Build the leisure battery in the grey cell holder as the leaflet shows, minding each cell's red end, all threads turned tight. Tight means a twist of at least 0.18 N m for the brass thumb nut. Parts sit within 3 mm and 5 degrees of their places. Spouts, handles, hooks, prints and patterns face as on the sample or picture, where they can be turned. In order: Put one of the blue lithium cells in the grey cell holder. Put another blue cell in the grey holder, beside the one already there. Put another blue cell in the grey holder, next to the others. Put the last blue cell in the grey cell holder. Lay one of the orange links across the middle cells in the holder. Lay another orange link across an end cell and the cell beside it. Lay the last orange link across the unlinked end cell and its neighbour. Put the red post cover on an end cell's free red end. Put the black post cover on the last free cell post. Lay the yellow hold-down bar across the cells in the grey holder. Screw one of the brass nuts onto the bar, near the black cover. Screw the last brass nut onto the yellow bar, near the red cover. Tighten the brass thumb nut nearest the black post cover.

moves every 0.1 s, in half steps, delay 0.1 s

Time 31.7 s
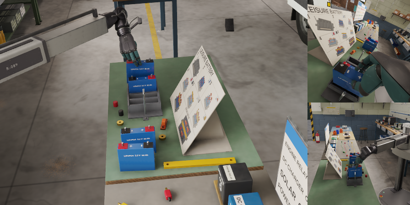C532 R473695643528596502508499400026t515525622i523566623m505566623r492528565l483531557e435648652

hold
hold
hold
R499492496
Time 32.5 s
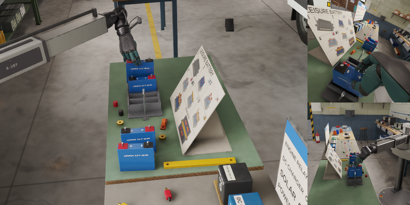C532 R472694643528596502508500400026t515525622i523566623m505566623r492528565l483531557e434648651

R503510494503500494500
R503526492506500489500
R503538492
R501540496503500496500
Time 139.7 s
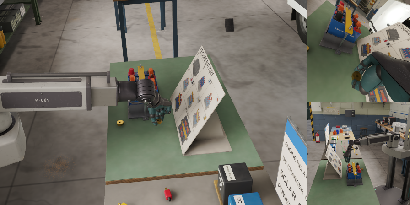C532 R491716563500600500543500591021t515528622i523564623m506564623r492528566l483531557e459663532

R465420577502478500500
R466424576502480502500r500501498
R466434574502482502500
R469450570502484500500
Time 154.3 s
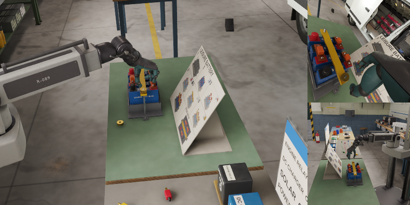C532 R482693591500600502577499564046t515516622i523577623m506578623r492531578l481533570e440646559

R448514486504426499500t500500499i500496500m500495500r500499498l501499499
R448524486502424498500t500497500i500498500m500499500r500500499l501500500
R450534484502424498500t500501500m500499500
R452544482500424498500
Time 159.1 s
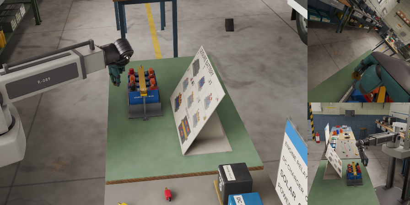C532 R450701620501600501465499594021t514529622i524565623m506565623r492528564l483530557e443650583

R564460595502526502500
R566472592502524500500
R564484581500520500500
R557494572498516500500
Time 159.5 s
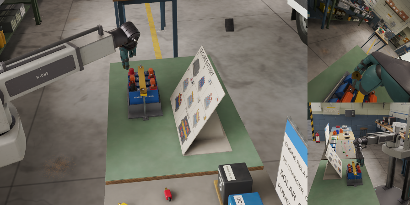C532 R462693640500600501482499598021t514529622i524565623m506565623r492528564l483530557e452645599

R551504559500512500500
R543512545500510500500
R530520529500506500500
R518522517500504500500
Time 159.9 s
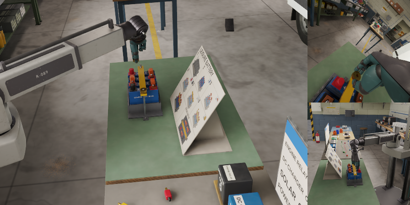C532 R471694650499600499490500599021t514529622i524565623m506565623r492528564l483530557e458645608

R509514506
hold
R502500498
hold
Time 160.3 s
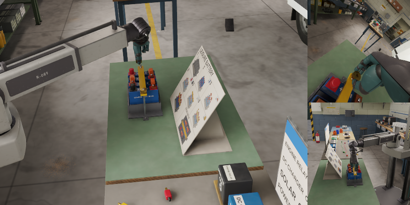C532 R473697653499600499492501600021t514529622i524565623m506565623r492528564l483530557e460648610

R502500498
R504504499
R506508501
R508508501500500498500t502512497m500495498
R506508503
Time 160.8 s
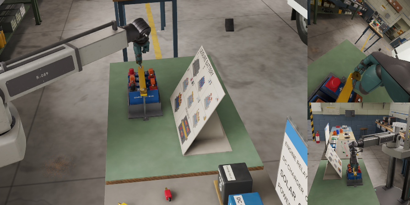C532 R473698653499600499492501600021t514529622i524565623m506565623r492528564l483530557e461648610

R506508503
R506508503
R504508503
R502510500
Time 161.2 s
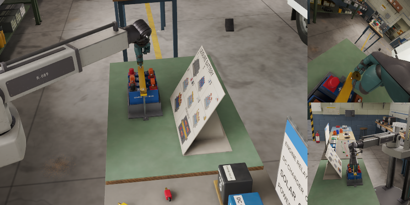C532 R475700654500600499492501600021t514528622i524564623m506564622r492528564l483530557e461650611

R502510498
R503508496
R500508498
R500506498
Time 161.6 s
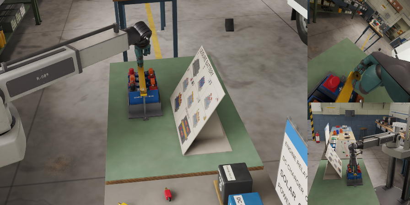C532 R475702654500600500492501600021t514528622i524564623m506564622r492528564l483530557e461652611

R500504498
hold
hold
R502504498500544502500
R502504498500588502500
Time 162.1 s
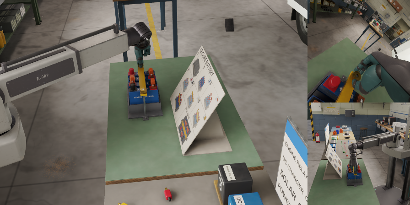C532 R475703654500600500494501600021t514528622i524564623m506564622r492528564l483530557e461652611

R502504498500608500500
R502504498500610498500
R502504498500610498500
R502504498500610498500
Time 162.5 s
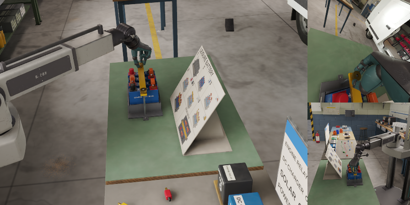C532 R475703654499600500571501570020t514529622i524565623m506564622r492528564l483530557e441652614

R502504498500610498500
R502504498498604498500t501509498i499493499m500497499
R504504499498568498500t500503500i500498500m500499500r500500499
R508504499t500499500i500501500m500501500r500500501
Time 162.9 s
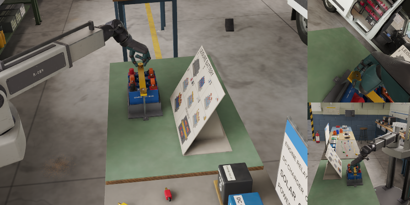C532 R475703654500600501599500511021t514528622i524564623m506564622r492528564l483530557e433653627

R511504498r499500500
R512504498t501500499i500502500m500502500r500500499
R512502500i500502500r500500499
R510502500t500501499i500504500m500503500
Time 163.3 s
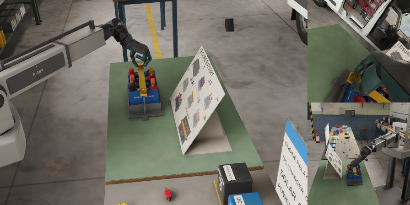C532 R476703654500600500600500509029t514522622i524566623m506566622r492528565l483530557e434653628

R510502500t501499499i500508499m500507500r500500503l500500502
R512502500t502496499i500510499m500510500l500500505
R512502500t502493499i500511499m500512500r499502509l500501510
R510500500t502490499i500511500m500512500l500501507
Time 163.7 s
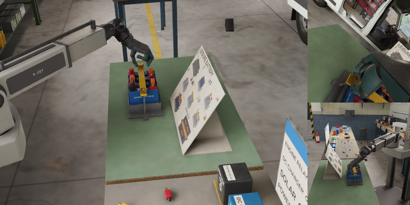C532 R478703654500600500600500509043t514516622i524575623m506574622r492528568l483530560e435653628

R510500500t502488499i500511500m500512500r499501504
R510500502t501487500i500510500m500511501r500501503l500501502
R508500499t500493500i500509499m500509500r500501503l500501502
R508500499t499498501m500505500r500501503l500501502
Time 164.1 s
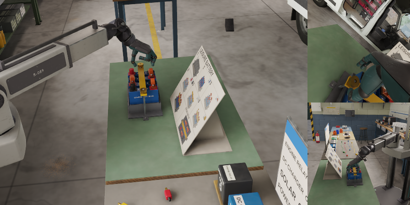C532 R480703654500600500600500509074t516501621i524590623m506590623r492531576l482532567e436653629

R508500499l500501504
R508500499
Rl500500502
Rl500500501
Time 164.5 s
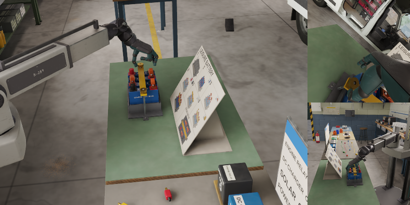C532 R481703654500600500600500509075t515502622i524592622m506592623r491531578l482532570e437653629

Rl500500501
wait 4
R503498496
hold
hold
hold
R510500512500502502500
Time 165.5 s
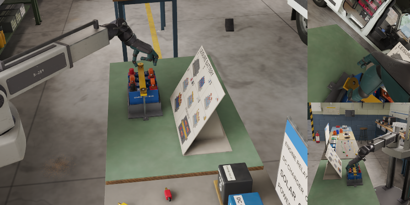C532 R481703654500600500600500509075t515502622i524593622m506592623r491531578l482532570e438653629

R519500523
R524500524
R528500515t500503500
R530500503
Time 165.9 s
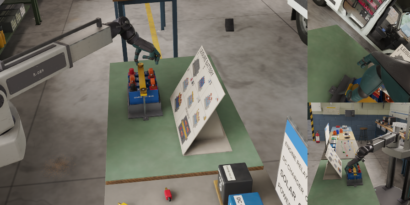C532 R484703659499600500600501508078t518500622i524593622m506592623r491531578l482532570e442653633

R532500493t497504499
R527500482t495505499
R521500473t492505499
R507500469t490502500
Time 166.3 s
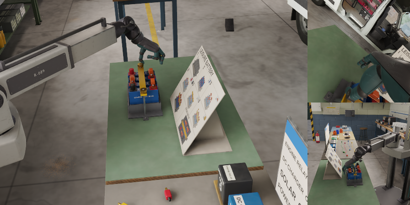C532 R489703657499600500600501507072t521506622i524593622m506592623r491531578l482532570e445653633

R495502467t490497500
R482502473t491493500
R475502482t495490500
R472500496t499490500
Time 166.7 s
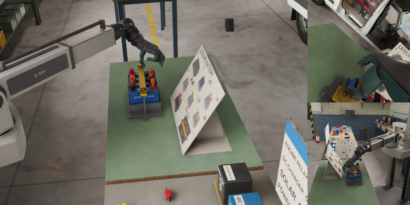C532 R487703651499600500600501508070t509507622i524593622m506592623r491531578l482532570e443653627

R477500504t502492500
R482500513t504494500
R487500520t505497500
R496500524t506499500
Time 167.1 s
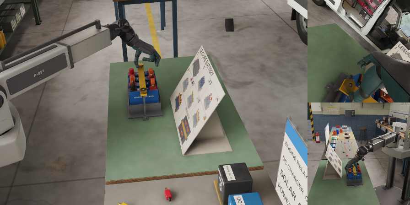C532 R482703654500600500600500508079t510499621i524593622m506592623r491531578l482532570e439653629

R508500524t506501500
R517500521t505502500
R524500514t504504500
R530500503t501505500
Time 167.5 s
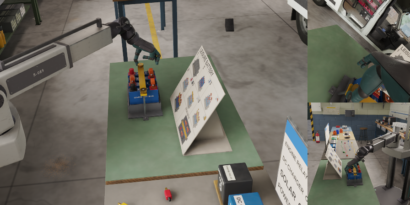C532 R484703658499600500600501508079t517498622i524593622m506592623r491531578l482532570e440653633

R530500493t499505500
R525500482t497504500
R518500475t494504500
R507500469t491502500
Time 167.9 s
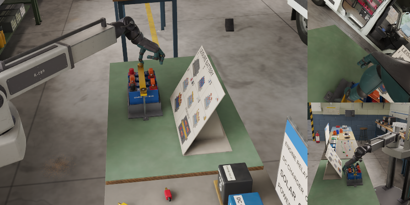C532 R489703657499600500600501507072t524506622i524593622m506592623r491531578l482532570e446653632

R495502467t488499500
R484502471t487494500
R475504482t489489500
R470502495t495488499
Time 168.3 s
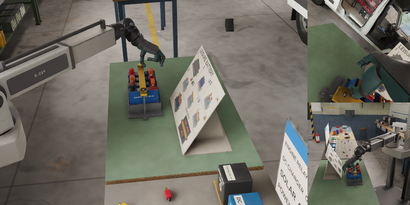C532 R487703651499600500600501508069t510508622i524593622m506592623r491531578l482532570e443653627

R473500506t499490499
R480500513t502493500
R487500520t504496500
R498500524t505500501
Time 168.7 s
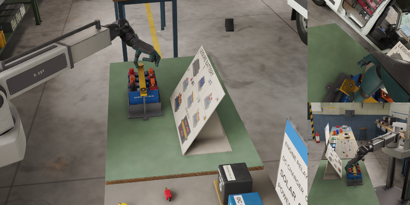C532 R482703654500600500600500508079t510498621i524593622m506592623r491531578l482532570e439653629

R508500524t505503501
R517500519t506505501
R524500512t504507500
R530500503t502507500
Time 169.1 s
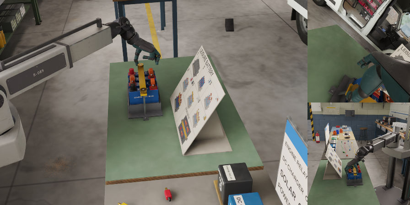C532 R484703658499600500600501508079t516498622i524593622m506592623r491531578l482532570e440653633

R532500493t499507500
R527500482t496506500
R519500473t494504500
R507502469t492501499
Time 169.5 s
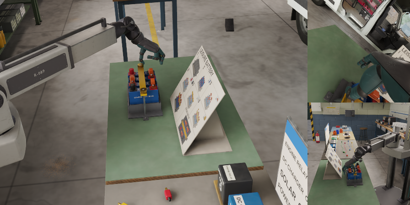C532 R489703657499600500600501507069t522508622i524593622m506592623r491531578l482532570e446653632

R495502467t490497499
R484502473t490493499
R475502482t492489500
R473502494t497488500
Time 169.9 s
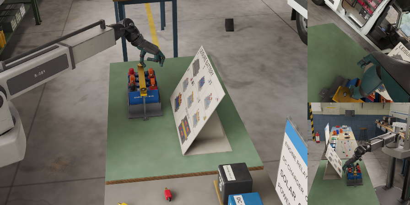C532 R487703652499600500600501508068t510509621i524593622m506592623r491531578l482532570e443653627

R473502504t501489500
R475500514t503492500
R477500519t505495500
R486500512t505499500
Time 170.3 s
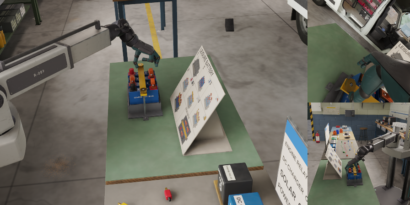C532 R482704654500600500600500508079t511498621i524593622m506592623r491531578l482532570e439653628

Rt503503501
Rt502505501
hold
R504498501
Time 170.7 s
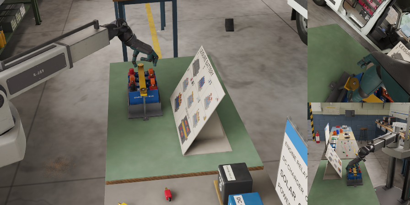C532 R481704655500600500600500508075t515502622i524593622m506592623r491531578l482532570e438653629

R511500510
R519500519
R525500520
R528500515
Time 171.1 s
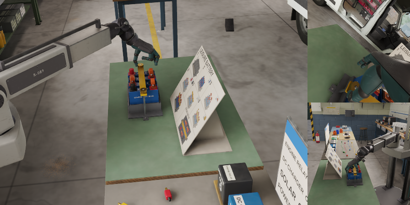C532 R483704658499600500600501508078t516499622i524593622m506592623r491531578l482532570e440653633

R530500503t499505500
R530500493
R527500480t496506499
R521500473t493505499
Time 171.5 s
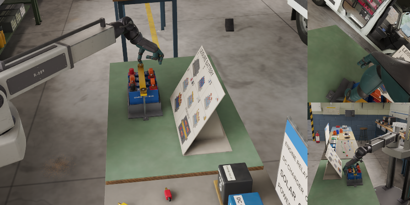C532 R488704658499600500600501508076t522501622i524593622m506592623r491531578l482532570e444653634

R507500467t489503499
R495502467t488498500
R484502473t489494500
R477502482t494491500
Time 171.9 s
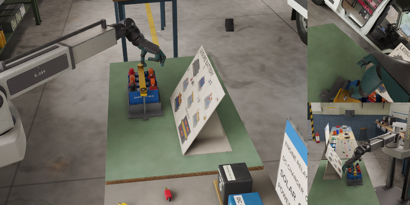C532 R489704653499600500600501508067t513511621i524593622m506592623r491531578l482532570e446653629

R473502494t498491500
R475500504t501492500
R481500515t503494500
R489500520t505495500
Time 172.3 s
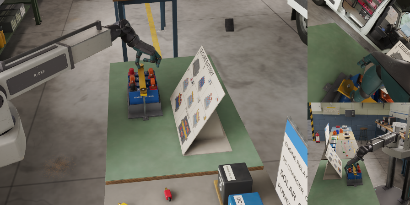C532 R483704652500600500600500508075t508502621i524593622m506592623r491531578l482532570e441653627

R496500524t506497500
R506500523t507500501
R517500519t506502501
R524498516t505504500
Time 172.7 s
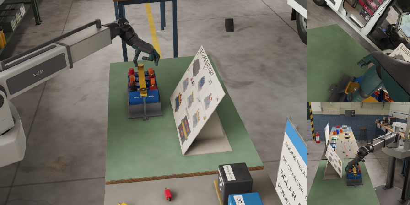C532 R483704658499600500600501508081t514496622i524593622m506592623r491531578l482532570e440653632

R526496516t504506500
R522490516t501500500i500499500m500498500
R511480508502490500500t498497500i500495501m500494500
R498474498502478500500i500492501m500491500
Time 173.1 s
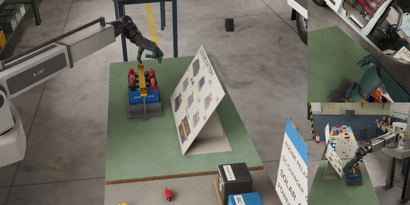C532 R487702661499600500599501511077t517498622i524591622m506590623r491531578l482532570e444652635

R487480490500464498500t498498500i500490500m500490500
R482490487500452498500i500489500m500489500
R478498486500442500500i500490500m500489500
R476500484502434502500i500495500m500495500
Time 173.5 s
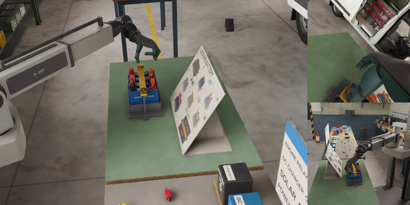C532 R483699659500600500591500542066t515496622i524578623m506577623r491531578l482532570e443650625

R476500484502430502500i500495500m500496500
R476498484502430500500t500505501i500498500m500499500
R478498486502434500500t500515501i499493499m500494498r500499497l501500498
R480500487502442500500t500502500i500498500m500499500r499500500l500500501
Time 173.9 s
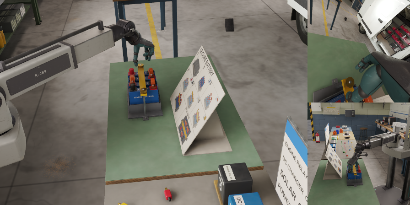C532 R478699656500600500560500580056t515501623i524573623m506572622r491531578l482532570e446650614

R483500489500450502500t500501499r500501500
R487502490500460502500t500501499r500501501
R495510493502476502500t500507499
R499520496t500505500i500498500m500498500
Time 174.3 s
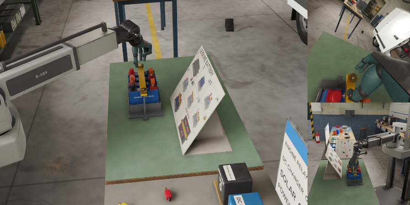C532 R475700654500600500535500593051t515506622i524572623m506572623r491532578l482532571e450650610

R500522498t500505500i500495500m500496500
R502518500t500504500i500494500m500496500
R502510500t500505500i500494500m500496500
R502504498t500505500i500494500m500496500
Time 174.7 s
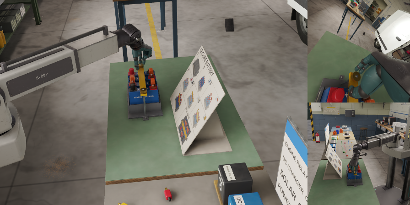C532 R475704655499600501535500594040t515512622i524566623m506568623r491532578l482532571e450653610

Rt500505500i500494499m500496500
Rt500505500i500495499m500496500
Rt500506500i499500500m500496500
Rt500507500i500501500m500495500
